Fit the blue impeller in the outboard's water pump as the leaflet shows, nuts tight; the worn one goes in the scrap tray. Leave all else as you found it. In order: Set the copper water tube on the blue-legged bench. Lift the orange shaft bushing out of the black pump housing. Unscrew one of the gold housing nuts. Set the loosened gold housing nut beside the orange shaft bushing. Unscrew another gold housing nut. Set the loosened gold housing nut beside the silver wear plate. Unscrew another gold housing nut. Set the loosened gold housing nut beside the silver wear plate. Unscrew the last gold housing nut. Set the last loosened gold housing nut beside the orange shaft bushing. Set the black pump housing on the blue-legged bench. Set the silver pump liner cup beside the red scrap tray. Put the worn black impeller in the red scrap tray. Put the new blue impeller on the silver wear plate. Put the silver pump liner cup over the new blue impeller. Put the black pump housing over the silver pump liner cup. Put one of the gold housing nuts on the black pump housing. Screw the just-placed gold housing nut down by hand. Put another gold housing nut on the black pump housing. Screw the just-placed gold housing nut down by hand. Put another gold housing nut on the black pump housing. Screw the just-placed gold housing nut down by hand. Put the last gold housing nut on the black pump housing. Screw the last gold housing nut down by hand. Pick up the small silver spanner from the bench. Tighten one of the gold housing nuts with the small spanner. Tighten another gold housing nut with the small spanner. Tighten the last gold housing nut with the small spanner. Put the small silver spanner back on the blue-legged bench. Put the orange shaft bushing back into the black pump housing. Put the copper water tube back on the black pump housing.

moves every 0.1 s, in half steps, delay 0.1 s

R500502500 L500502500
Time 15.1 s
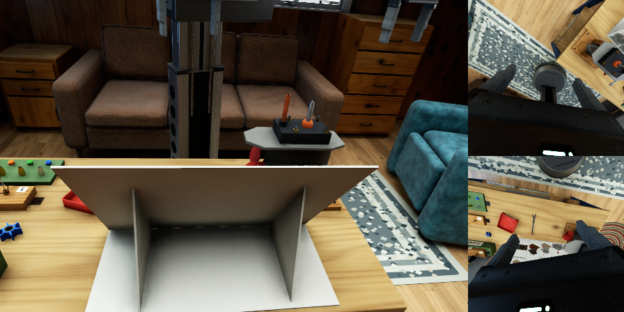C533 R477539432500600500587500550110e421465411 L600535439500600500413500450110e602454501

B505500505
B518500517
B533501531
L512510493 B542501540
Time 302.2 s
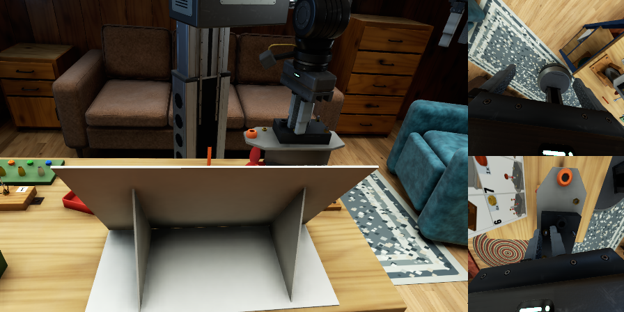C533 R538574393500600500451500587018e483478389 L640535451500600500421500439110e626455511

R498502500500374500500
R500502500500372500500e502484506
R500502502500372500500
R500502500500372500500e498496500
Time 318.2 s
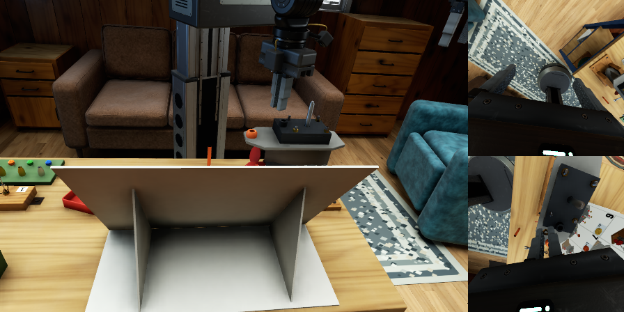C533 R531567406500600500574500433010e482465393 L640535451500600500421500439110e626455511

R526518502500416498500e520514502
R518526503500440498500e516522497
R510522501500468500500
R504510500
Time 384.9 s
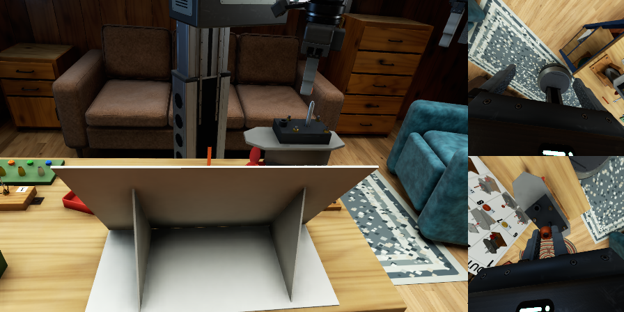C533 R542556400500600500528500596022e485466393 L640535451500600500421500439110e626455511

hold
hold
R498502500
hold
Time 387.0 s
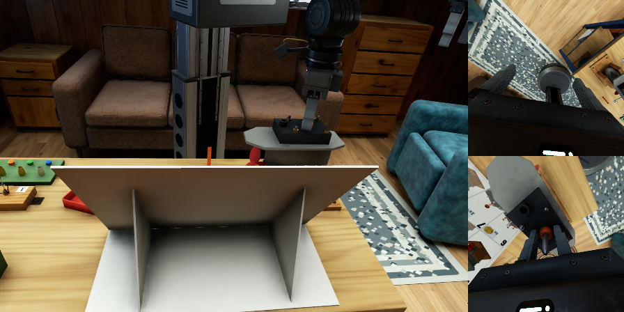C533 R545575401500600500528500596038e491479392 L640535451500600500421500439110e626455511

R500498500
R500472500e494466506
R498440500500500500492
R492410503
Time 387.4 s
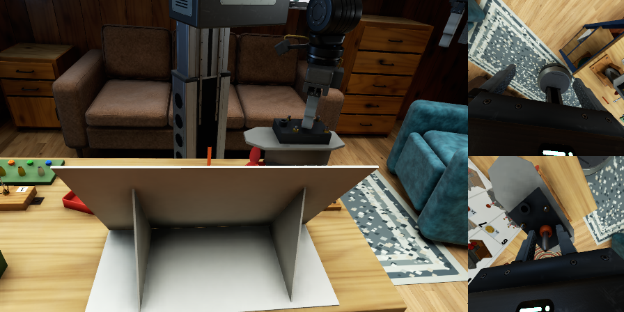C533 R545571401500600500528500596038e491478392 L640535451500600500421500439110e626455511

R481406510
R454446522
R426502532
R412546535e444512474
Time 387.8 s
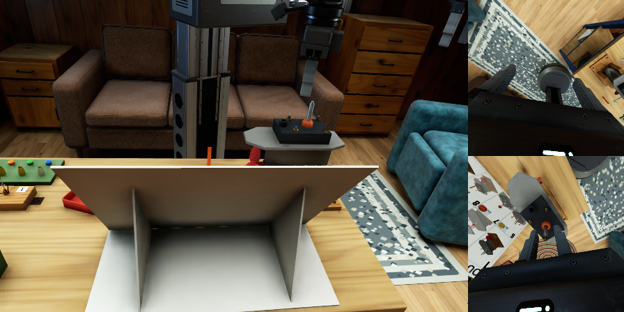C533 R537558405500600500528500596030e481467392 L640535451500600500421500439110e626455511

R412564535e452524476
R414570535
R417572539
R419574536
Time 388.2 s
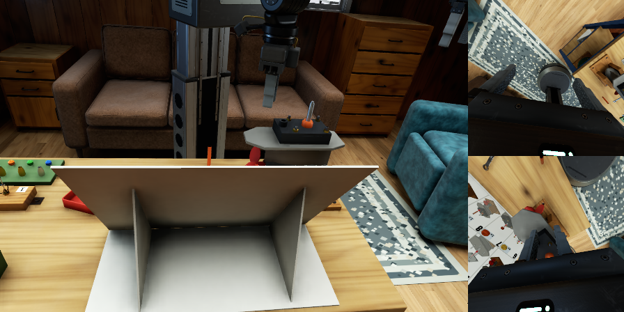C533 R520571412500600500528500596030e472474386 L640535451500600500421500439110e626455511

R420578534
R424582532
R426588532e479562486
R430586531
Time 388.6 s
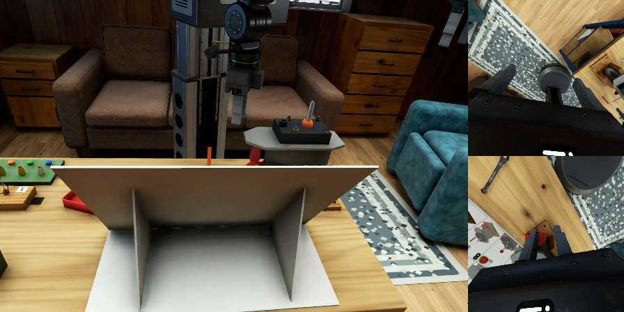C533 R505587418500600500528500596030e467488383 L640535451500600500421500439110e626455511

R432582529
R442572527
R453556520
R473532512
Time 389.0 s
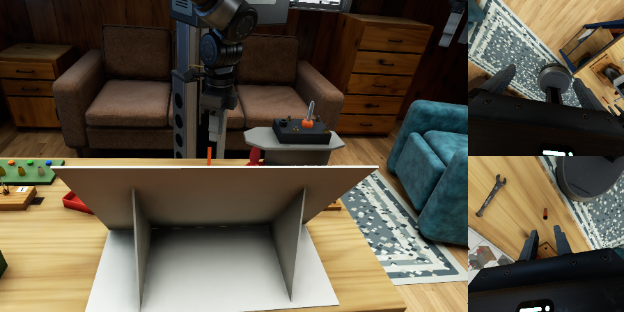C533 R493601424500600500528500596030e462501381 L640535451500600500421500439110e626455511

hold
hold
R502502500
hold
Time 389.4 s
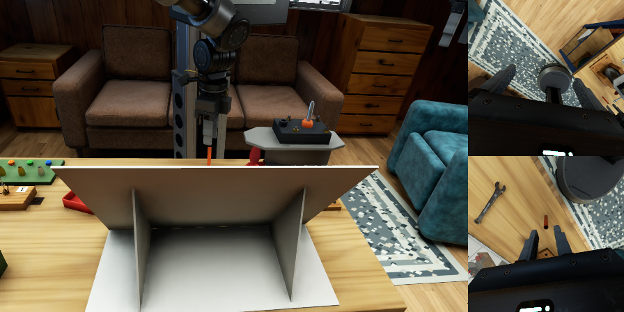C533 R492602424500600500528500596030e462503381 L640535451500600500421500439110e626455511

R500506500500494500500
R500514500500486500500
R500522500500476500500e492522501
R498526500500470500500e484534501
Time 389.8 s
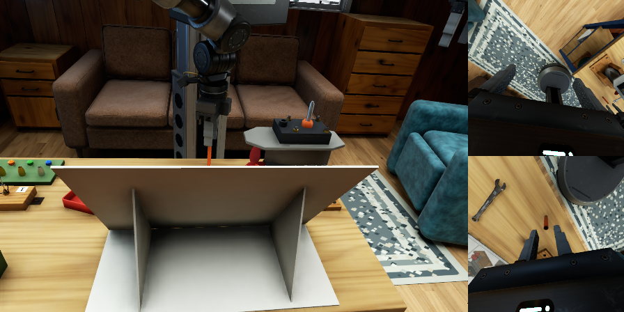C533 R492604424500600500522500598030e462504381 L640535451500600500421500439110e626455511

R498534500500470500500
R498542500500476500500
R500542500500486500500
R500536502500494500500
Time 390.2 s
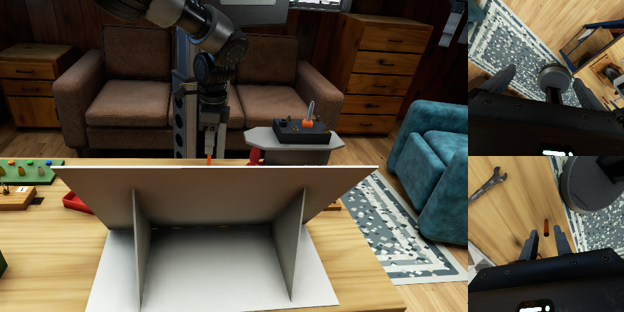C533 R492611424500600500503500600030e459513382 L640535451500600500421500439110e626455511

R500524500
R498514500
hold
R500502500
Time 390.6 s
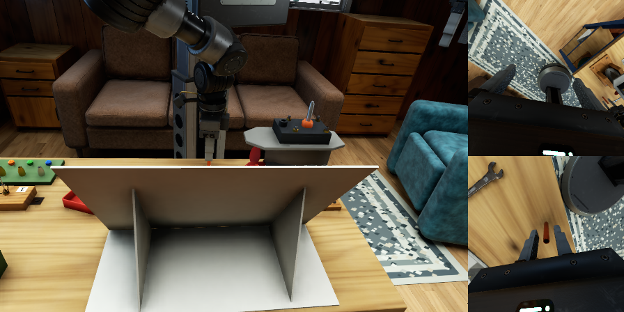C533 R492614424500600500502500600030e459516382 L640535451500600500421500439110e626455511

R500502500500500500470
hold
hold
hold
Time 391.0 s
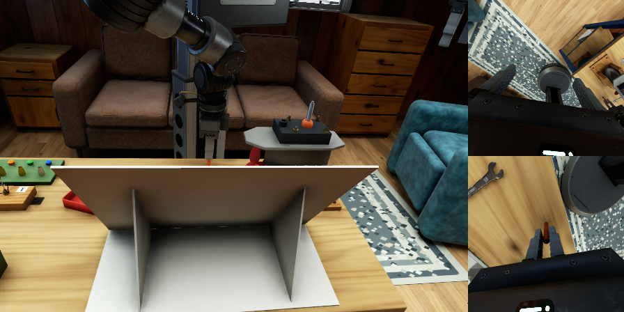C533 R492614424500600500502500600010e459516382 L640535451500600500421500439110e626455511

hold
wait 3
R510470495
R523440488
R538414477
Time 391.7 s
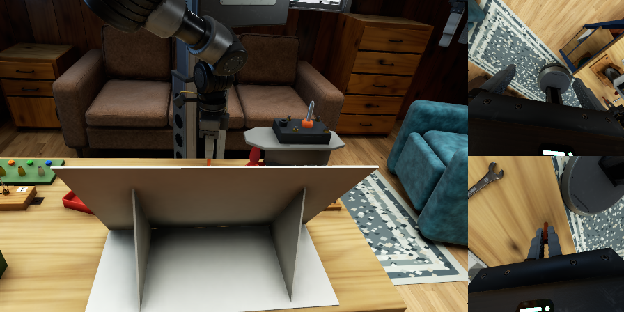C533 R493611424500600500502500600010e460511382 L640535451500600500421500439110e626455511

R548408470e522404496
R556402466e518396501
R557404463500500500500e517402507
R557404463e509410509
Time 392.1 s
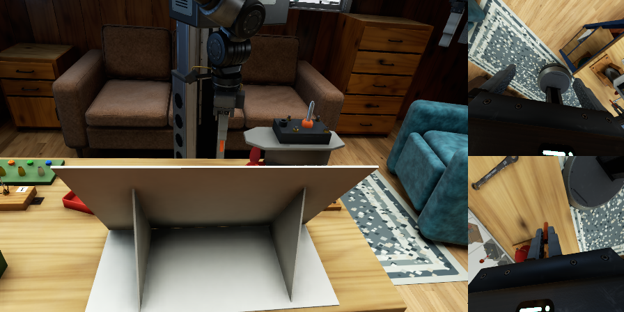C533 R501594419500600500502500600009e463497381 L640535451500600500421500439110e626455511

R557404463e509414513
R559408463e511420515
R565414461e519430519
R575422454e528438520
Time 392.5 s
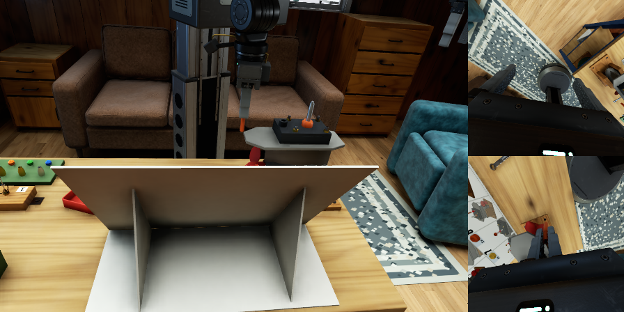C533 R514573410500600500502500600009e466478384 L640535451500600500421500439110e626455511

R579436452
R575456454
R559478461
R534494477
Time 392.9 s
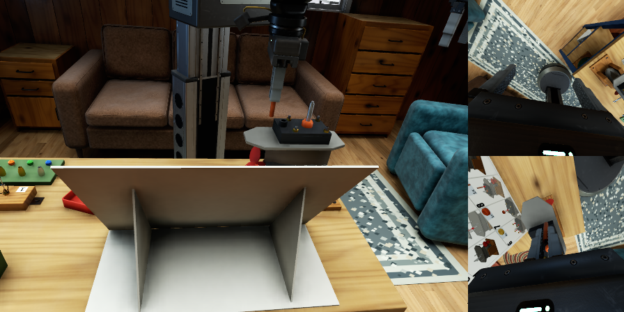C533 R527561402500600501502499600009e472472387 L640535451500600500421500439110e626455511

R513500491
hold
hold
hold
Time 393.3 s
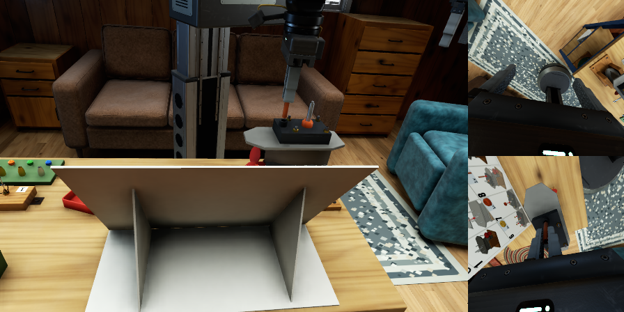C533 R532560399500600500502500600009e475472388 L640535451500600500421500439110e626455511

R500508500
R502512500
R500516498
R500514500
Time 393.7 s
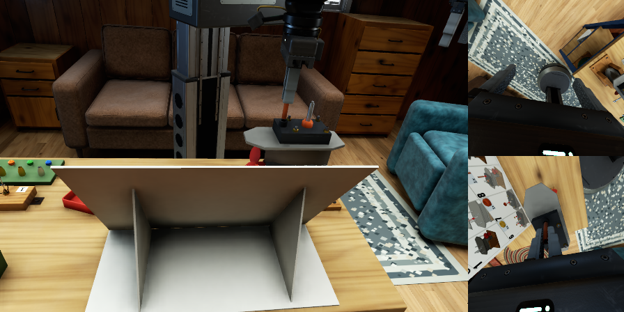C533 R532561399500600500502500600009e476473388 L640535451500600500421500439110e626455511

R498510500
hold
R500502500
hold
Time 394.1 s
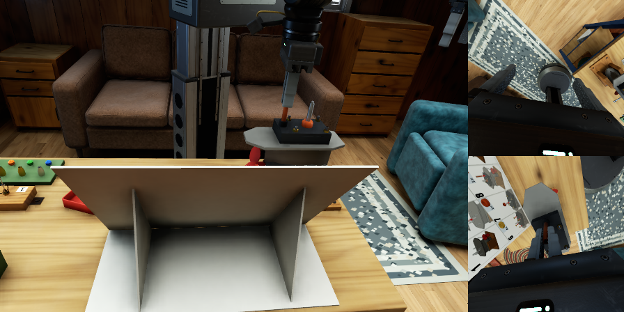C533 R532563399500600500502500600009e476474387 L640535451500600500421500439110e626455511

hold
R500512500
R500520500
hold
R500508500
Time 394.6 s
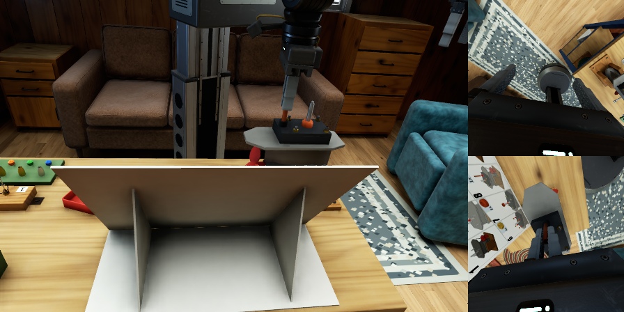C533 R532565399500600500502500600010e476475387 L640535451500600500421500439110e626455511

hold
hold
R500504500500500500521
hold
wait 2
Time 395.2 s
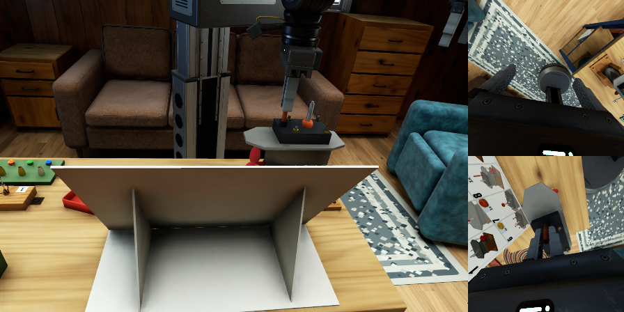C533 R532565399500600500502500600028e476475387 L640535451500600500421500439110e626455511

hold
hold
R498486502
R500460500e493458511
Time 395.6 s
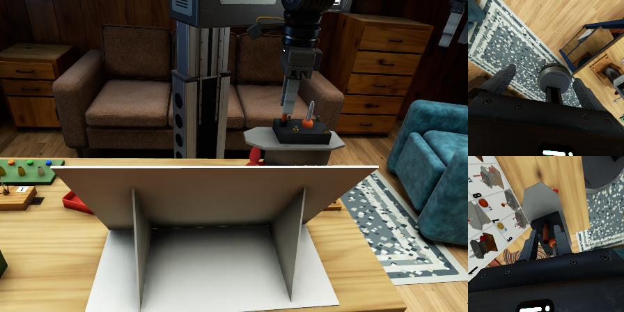C533 R532565399500600500502500600030e476475387 L640535451500600500421500439110e626455511

R498434504500500500530e487432519
R493414511e482414527
R478420530e472416528
R458444553e463438519
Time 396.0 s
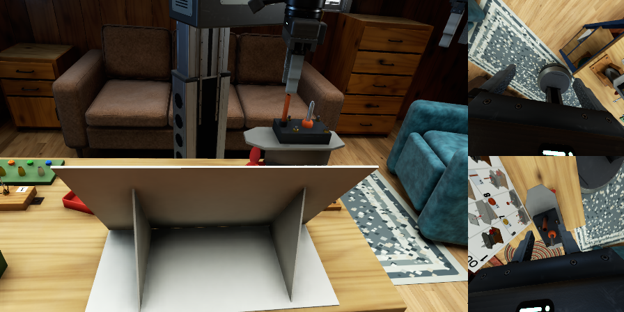C533 R531551400500600500502500600054e474465390 L640535451500600500421500439110e626455511

R447472564e463462509
R452486558e468478504
R469496539e480486504
R485500517
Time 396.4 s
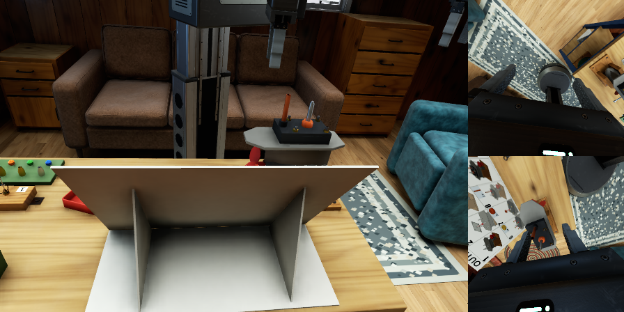C533 R521545412500600500502500600060e467456393 L640535451500600500421500439110e626455511

hold
hold
hold
hold
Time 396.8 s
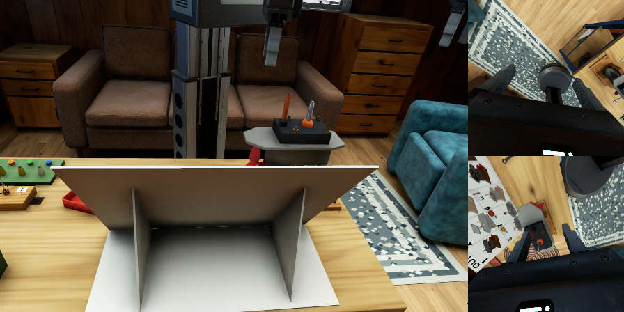C533 R521545413500600500502500600060e466456393 L640535451500600500421500439110e626455511

hold
R500502502
hold
hold
hold
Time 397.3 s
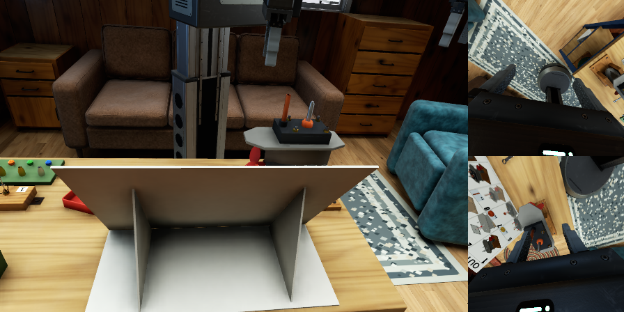C533 R521545413500600500502500600060e467456393 L640535451500600500421500439110e626455511

hold
hold
hold
hold
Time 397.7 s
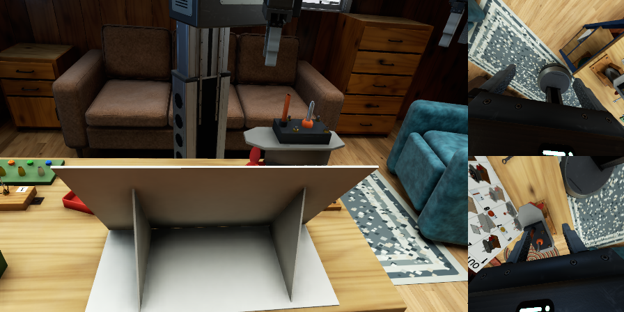C533 R521545413500600500502500600060e467456393 L640535451500600500421500439110e626455511

hold
hold
hold
hold
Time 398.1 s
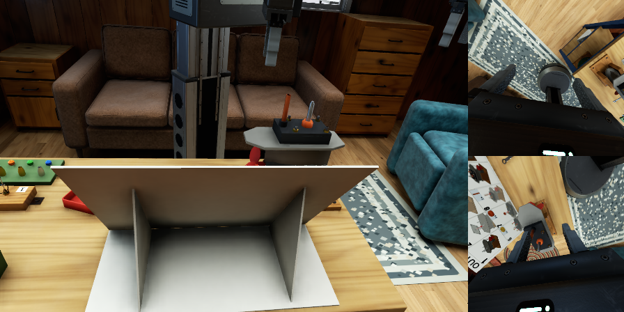C533 R521545413500600500502500600060e467456393 L640535451500600500421500439110e626455511

done
